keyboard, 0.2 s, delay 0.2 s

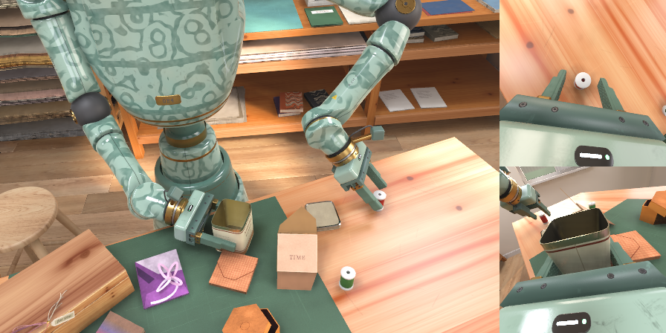R -68 688 568, 94 17 -30, -30 1 -95, 76. L 251 685 654, 62 75 -24, -36 0 -93, 60. Camera 727, -4 67 75, 100 6 0

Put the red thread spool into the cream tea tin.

R> x10 L> x40
